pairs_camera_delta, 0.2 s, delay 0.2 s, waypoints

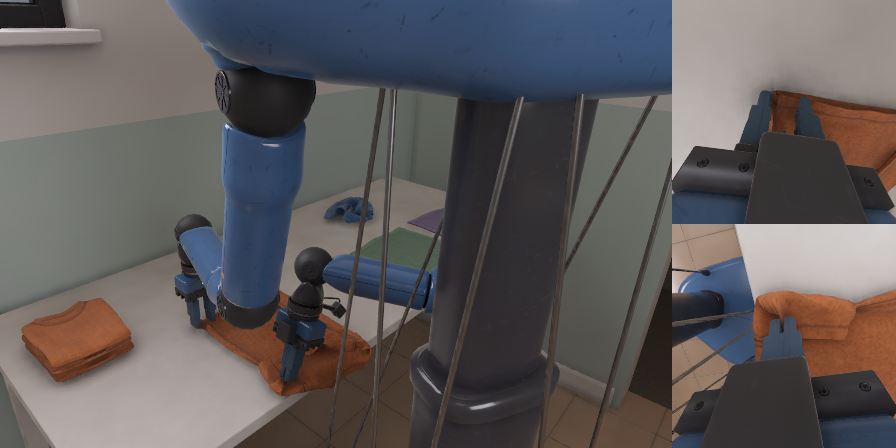R -93 295 972, -23 96 17, -73 -28 62, 3. L -311 220 1146, -2 92 40, 68 -28 68, 29. Base. Camera 1484, 2 -92 -40

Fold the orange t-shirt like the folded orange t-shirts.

R: position x=+0 y=+0 z=+1 grip=-3 | L: position x=+0 y=+0 z=+0 rotation rx=-0.3 ry=+0.2 rz=+0.4 grip=-7 | base forward=+0 left=+0 turn_left=+0.0
